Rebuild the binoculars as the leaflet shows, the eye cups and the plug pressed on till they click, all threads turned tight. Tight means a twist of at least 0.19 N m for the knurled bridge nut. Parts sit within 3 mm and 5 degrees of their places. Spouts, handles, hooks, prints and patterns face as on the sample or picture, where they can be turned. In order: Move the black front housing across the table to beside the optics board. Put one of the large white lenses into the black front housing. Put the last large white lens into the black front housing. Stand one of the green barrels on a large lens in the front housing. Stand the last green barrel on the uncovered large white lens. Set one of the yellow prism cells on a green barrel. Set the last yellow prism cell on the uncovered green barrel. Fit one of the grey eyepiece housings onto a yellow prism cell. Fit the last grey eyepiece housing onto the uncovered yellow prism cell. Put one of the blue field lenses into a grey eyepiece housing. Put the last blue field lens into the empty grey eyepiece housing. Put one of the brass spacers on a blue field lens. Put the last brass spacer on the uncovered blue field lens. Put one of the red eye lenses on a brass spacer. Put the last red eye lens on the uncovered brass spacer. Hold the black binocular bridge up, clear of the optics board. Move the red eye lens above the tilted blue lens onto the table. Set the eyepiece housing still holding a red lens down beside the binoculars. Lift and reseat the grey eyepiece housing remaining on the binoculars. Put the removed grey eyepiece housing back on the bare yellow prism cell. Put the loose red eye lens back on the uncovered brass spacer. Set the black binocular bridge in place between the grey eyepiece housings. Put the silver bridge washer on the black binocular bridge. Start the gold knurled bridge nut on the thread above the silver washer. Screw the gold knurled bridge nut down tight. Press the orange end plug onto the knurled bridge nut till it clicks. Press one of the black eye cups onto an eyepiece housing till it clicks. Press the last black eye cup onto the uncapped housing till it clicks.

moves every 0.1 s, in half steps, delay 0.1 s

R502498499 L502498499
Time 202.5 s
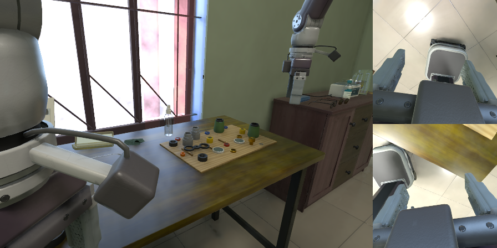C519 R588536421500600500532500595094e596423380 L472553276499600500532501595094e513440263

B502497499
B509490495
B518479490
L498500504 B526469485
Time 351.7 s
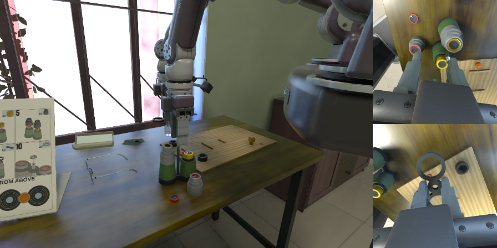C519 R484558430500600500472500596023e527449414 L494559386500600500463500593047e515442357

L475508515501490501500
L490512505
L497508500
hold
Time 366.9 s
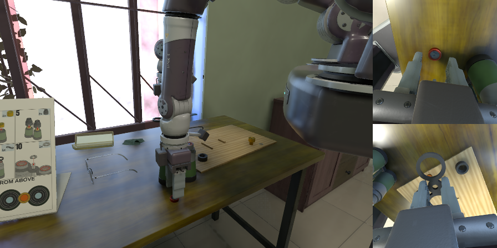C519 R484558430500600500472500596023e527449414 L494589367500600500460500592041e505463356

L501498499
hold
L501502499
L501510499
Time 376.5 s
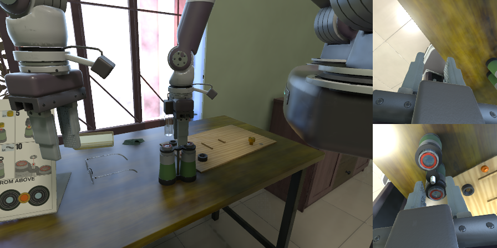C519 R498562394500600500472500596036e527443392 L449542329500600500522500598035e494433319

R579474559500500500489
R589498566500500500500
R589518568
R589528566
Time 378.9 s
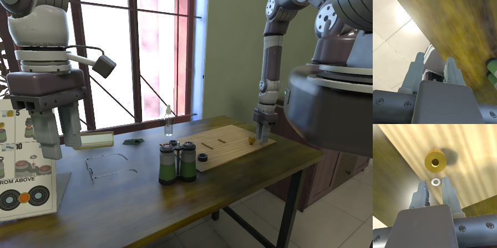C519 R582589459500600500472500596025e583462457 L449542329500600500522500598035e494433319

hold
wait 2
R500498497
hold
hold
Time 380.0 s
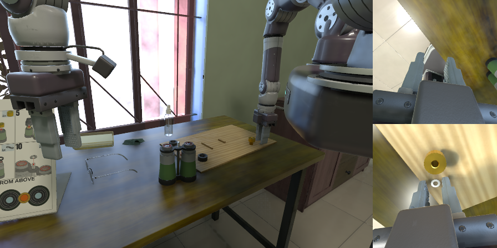C519 R582591459500600500472500596025e582463458 L449542329500600500522500598035e494433319

R503514500
R501510499
hold
hold
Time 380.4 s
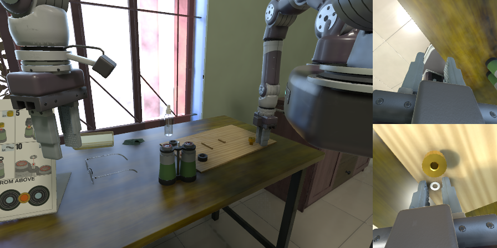C519 R583593459500600500472500596024e583466458 L449542329500600500522500598035e494433319

R501500499499500501500
hold
R501500499500500500500
hold
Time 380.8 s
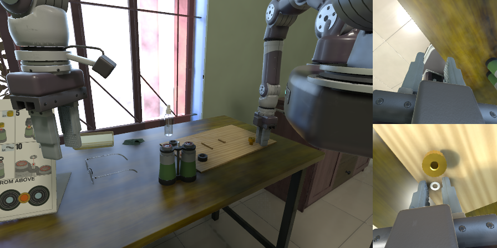C519 R583593459500600500472500596025e583466459 L449542329500600500522500598035e494433319

hold
R500500497500500500476
hold
hold
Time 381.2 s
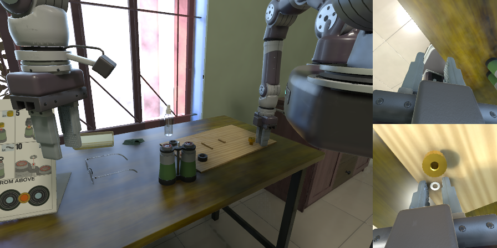C519 R583593459500600500472500596014e583466458 L449542329500600500522500598035e494433319

R500500500
R500498500
R501488499
R501472499
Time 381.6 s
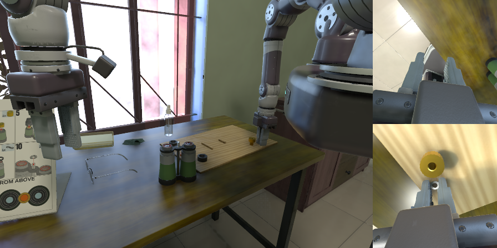C519 R582593459500600500472500596014e583466458 L449542329500600500522500598035e494433319

R497450494
R485434486
R460440469
R437456450
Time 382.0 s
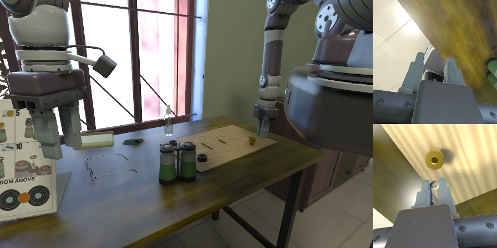C519 R580582458500600501472499596014e582457456 L449542329500600500522500598035e494433319

R422468437
R415474433
R413474429
R413474429
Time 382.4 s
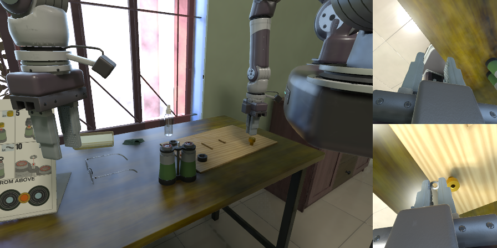C519 R564576445501600501472499596014e566450446 L449542329500600500522500598035e494433319

R412474430
R414474432
R414474432
R414476432
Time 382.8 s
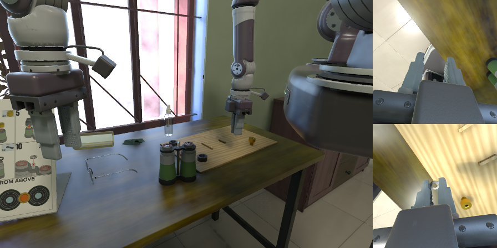C519 R545571431500600501472499596014e549444431 L449542329500600500522500598035e494433319

R415476433
R415474433e464484421 Le499500501
R414474432e473488423
R412474430500500500500e477492427 Le500502500
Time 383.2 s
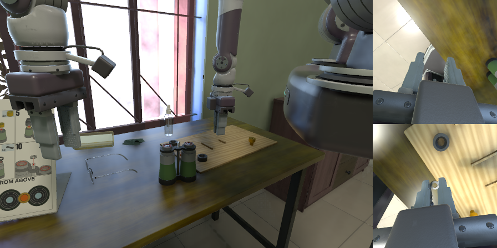C519 R527566417500600500472500596014e539440414 L449542329500600500522500598035e494433319

R409474430
R411474432
R415476433
R418476436
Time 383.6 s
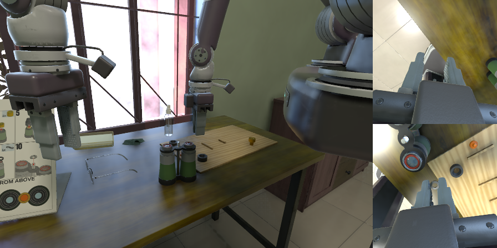C519 R508560403500600501472499596014e535438400 L449542329500600500522500598035e495433319

R431484445
R447496457
R469508474
R487514491
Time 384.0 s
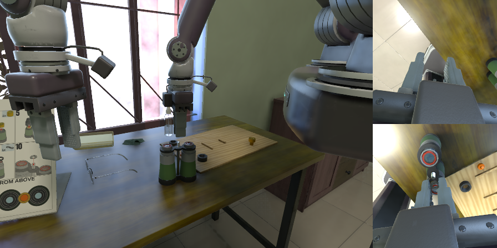C519 R495558392500600500472500596014e531440391 L449542329500600500522500598035e495433319

R499510499
hold
hold
hold
hold
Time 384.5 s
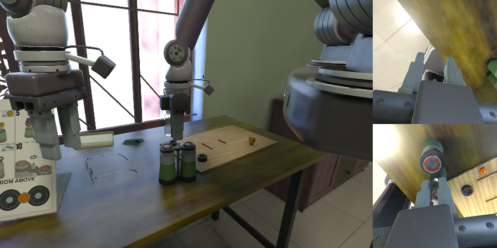C519 R494560391500600500472500596014e530443391 L449542329500600500522500598035e495433319

R503500503
hold
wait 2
R509502502
R513506504
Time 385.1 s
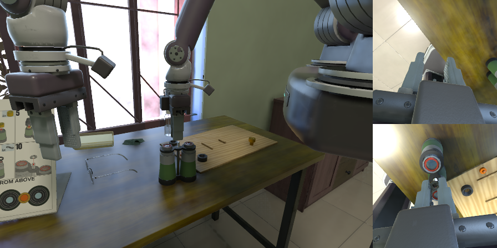C519 R494560392500600500472500596014e529443391 L449542329500600500522500598035e494433319

R511512502
R507516501
R504520501
R501520501
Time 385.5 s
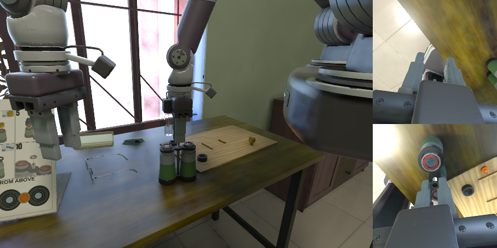C519 R496563392500600500472500596014e529444391 L449542329500600500522500598035e494433319

R501516501
R503512500500500500514
hold
hold
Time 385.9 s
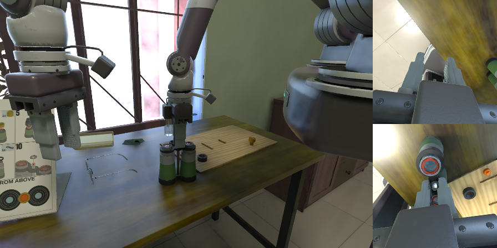C519 R496567392500600500472500596026e527447391 L449542329500600500522500598035e494433319

hold
hold
R503488503
R507476504
R519468515500496500500
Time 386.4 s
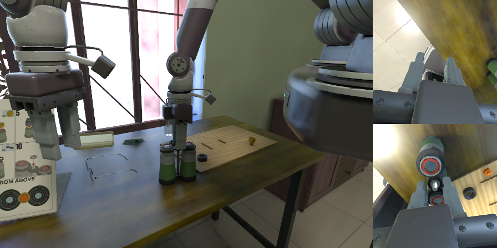C519 R496566392500600500472500596028e528447391 L449542329500600500522500598035e494433319

R537468528500490500500
R556480546500484500500
R572494561500480500516
R582506570500478500500
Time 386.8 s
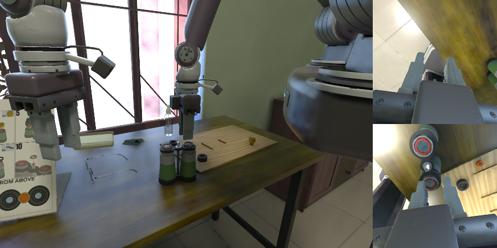C519 R502561398500600500466500594028e532440395 L449542329500600500522500598035e494433319

R582512570500478500500
R584518569500478500500
R584522569501478499500
R584524569501478499500
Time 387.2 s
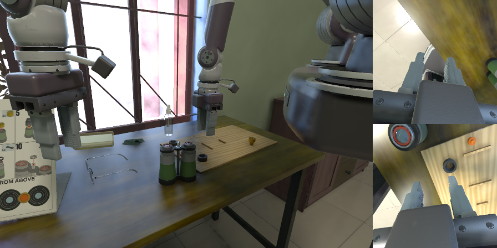C519 R519563412499600499451500587044e538439407 L449542329500600500522500598035e494433319

R584526571501476499500
R582526570500476500500e529522581
R581524569500478500500e539522579
R577522570500478500500e565524565 Le499498501
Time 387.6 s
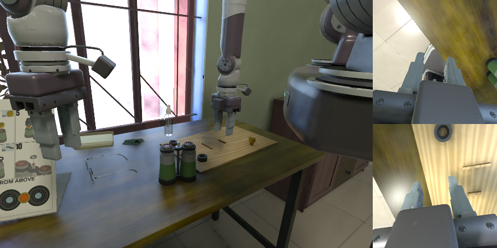C519 R536569427500600500438500578044e543442423 L449542329500600500522500598035e494433319

R579524570500478500500
R579522567501478501500
R579522570501478501500
R575522569501478499500
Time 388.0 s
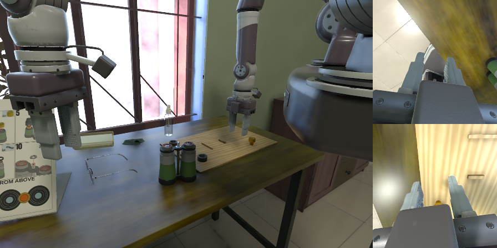C519 R553574441499600499426500567044e556447438 L449542329500600500522500598035e494432319

R571522565501480499500
R559518557501482499500
R546514545501486499500
R527514530501492499500
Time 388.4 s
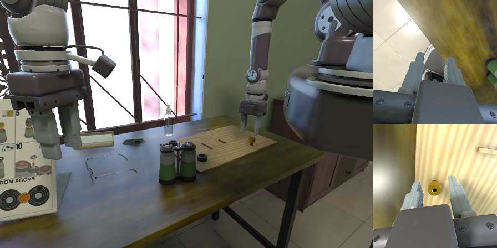C519 R567579453499600499417500556044e570452448 L449542329500600500522500598035e494433319

R513514515
R505508507
hold
hold
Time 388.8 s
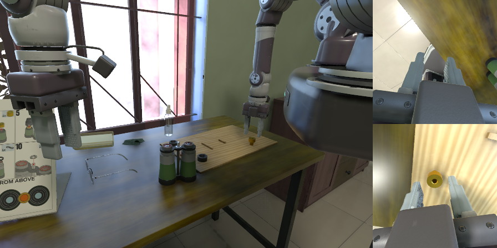C519 R571582457500600499415500553044e574455450 L449542329500600500522500598035e494433319

hold
hold
R499498499
hold
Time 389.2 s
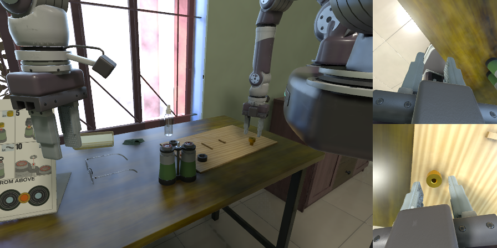C519 R571582457500600499415500553044e574455450 L449542329500600500522500598035e494433319

hold
hold
R503506497
R506514497
R506524497
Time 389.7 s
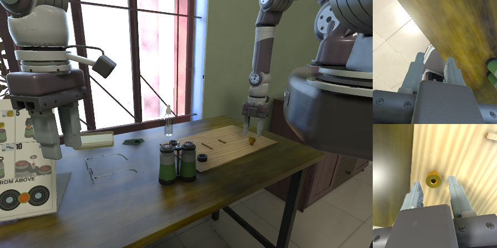C519 R571582457500600500415500553044e574456450 L449542329500600500522500598035e494433319

R501526499501498501500
R501522499
R501512499500500500460
R501504499500500500460
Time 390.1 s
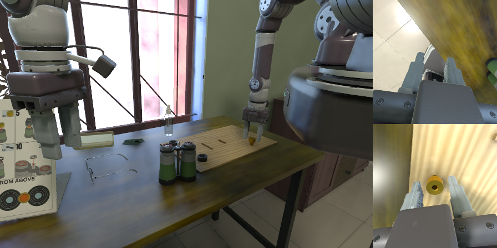C519 R571588457500600500415500552044e574461449 L449542329500600500522500598035e494433319

R501500499500500500460
R501498499500500500490
R501496499500500500490
R499486499500500500490
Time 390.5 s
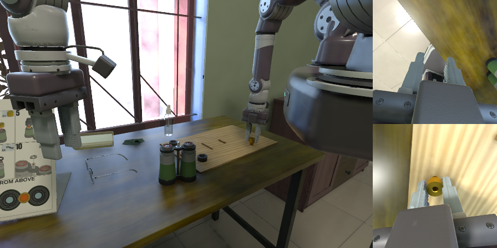C519 R571588457500600499415500552026e574462450 L449542329500600500522500598035e494433319

R496474496500498500500
R482462484501488501500
R467456467500476500500
R450458451500464500500
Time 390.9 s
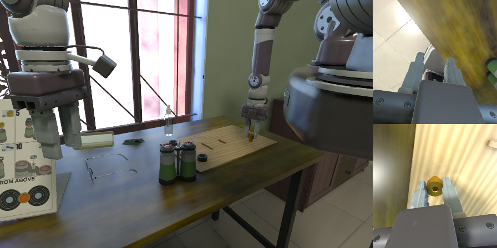C519 R569583455499600500412500548026e573457448 L449542329500600500522500598035e494433319

R438464440500454500500
R432470435500450500500
R431470434499448501500
R431472434499448501500
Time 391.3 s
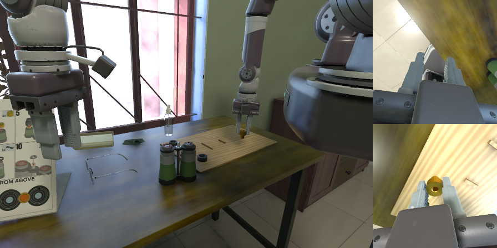C519 R555575444501600501401501517026e563450436 L449542329500600500522500598035e494433319

R432472435499450501500
R431472434499450501500
R431470434499448501500
R432472435499448501500
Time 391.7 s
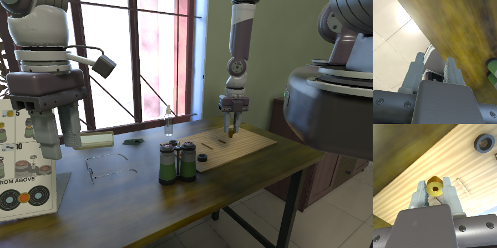C519 R540569431500600501402500481026e550444425 L449542329500600500522500598035e494432319

R437474439497452500500
R451480453497462500500
R467488467499474501500
R476490476499482501500
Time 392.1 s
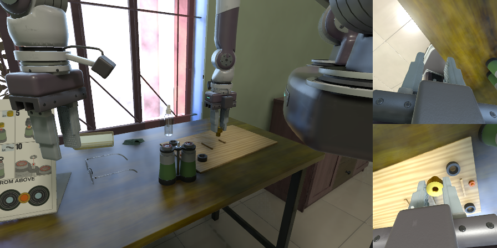C519 R528564420500600500412501452026e537438416 L449542329500600500522500598035e494432319

R481490477499482501500
R479490478500482500500
R473488476500480500500
R456482459499468499500
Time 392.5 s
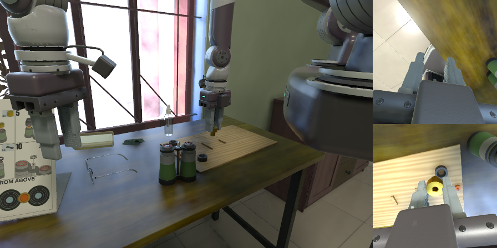C519 R522562415500600501419500441026e533436412 L449542329500600500522500598035e494432319

R440474445497456500500
R432470435494450500500
R434470436497450500500
R434470439499452501500
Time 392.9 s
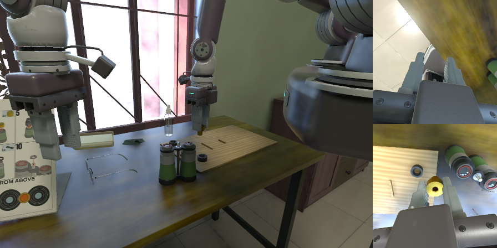C519 R510557404500600500441500419026e531433401 L449542329500600500522500598035e494432319

R438474446499454501500
R450484457499462501500
R463496469499472501500
R481508485
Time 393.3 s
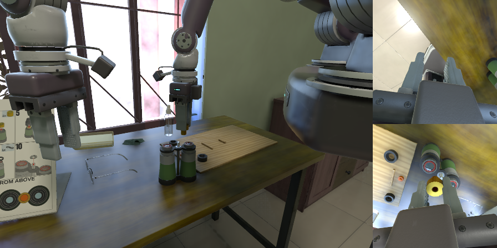C519 R498553393500600500468500405026e530433392 L449542329500600500522500598035e494432319

R493514496500496500500
hold
hold
hold
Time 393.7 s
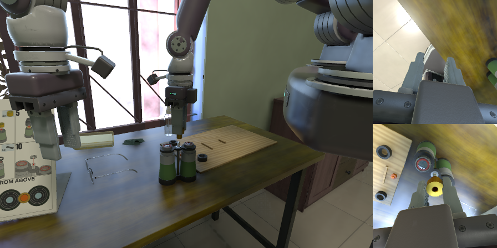C519 R496555392500600500471500404026e528436391 L449542329500600500522500598035e494432319

hold
R503498500
R504498501
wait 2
R500504503
R497510503
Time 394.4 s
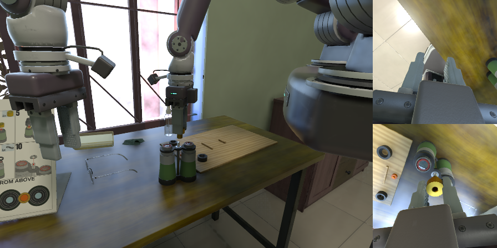C519 R496555392500600500471500404026e528436391 L449542329500600500522500598035e494432319

R497514503
R499516501
R501516501
R503516500
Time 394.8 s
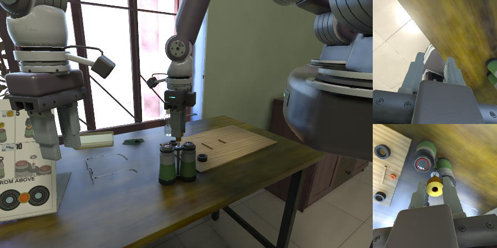C519 R495558392500600500471500404026e527438391 L449542329500600500522500598035e494432319

R503512500
R503510500500504503500
R501504501500526503500
R503504500500556500500
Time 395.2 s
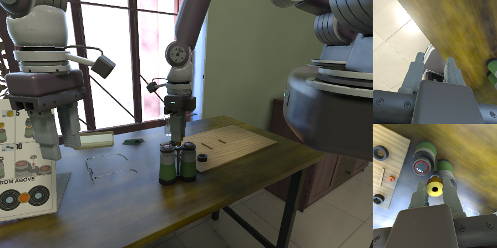C519 R495561392500600500470500404026e525441391 L449542329500600500522500598035e494432319

R503504500500588500500
R503504500500610500500
R503504500500620500500
R503504500500622500500
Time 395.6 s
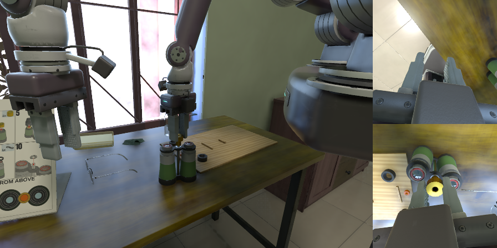C519 R495561392500600500424500435026e525441391 L449542329500600500522500598035e494433319

R503504500500624500500
R503504500500622500500
R503504500500622500500
R503504500500624500500
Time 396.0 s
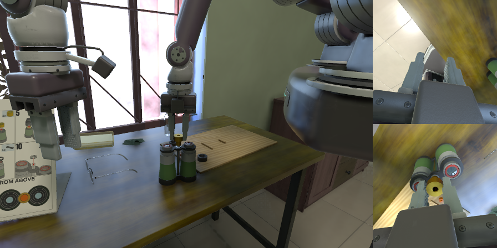C519 R495561392500600500401500516026e525441391 L449542329500600500522500598035e494433319

R501504501500626500500
R501504501500624500500
R501504501500622500500
R503504500500622500500
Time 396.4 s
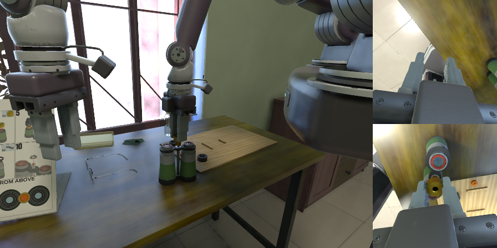C519 R495561392500600500451500587026e525441391 L449542329500600500522500598035e494433319

R501504501500624500500
R501504501500622500500
R501504501500624500500
R503504500500624500500
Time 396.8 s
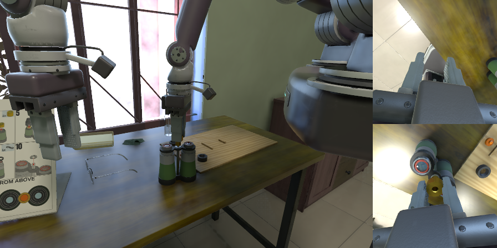C519 R495561392499600500534500594026e525441391 L449542329500600500522500598035e494433319

R503504500500624500500
R503504500500622500500
R503504500500622500500
R504504501500624500500
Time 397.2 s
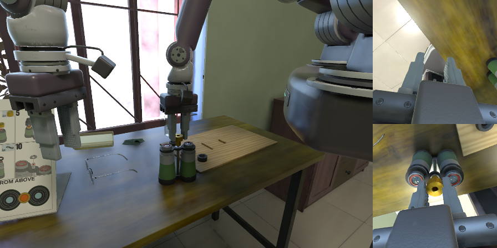C519 R495561392499600500594501533026e526441391 L449542329500600500522500598035e494433319

R504504501500624500500
R504504501500624500500
R504504501500624500500
R504504501500620500500
